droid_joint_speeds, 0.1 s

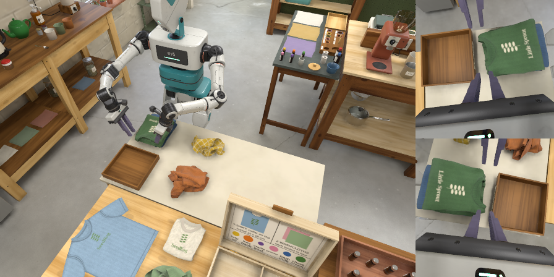R joints 74 18 -58 63 -100 92 -52, 590 -68 914, 2 37 -93, 100 1 3, 24. L joints 73 24 -58 69 -98 92 -50, 581 101 915, 3 -36 -93, -100 -2 -2, 24. Torso joints 328. Base. Camera 1350 683 2018, -60 -23 -76, -35 93 0

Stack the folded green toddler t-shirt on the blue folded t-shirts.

[0.01, 0.04, 0.24, 0.03, -0.07, 0.19, -0.04, 0.82, 0.07, 0.12, 0.07, 0.08, 0.08, 0.09, 0.00, 0.81, 0.000, 0.000, 0.000, 0.00]
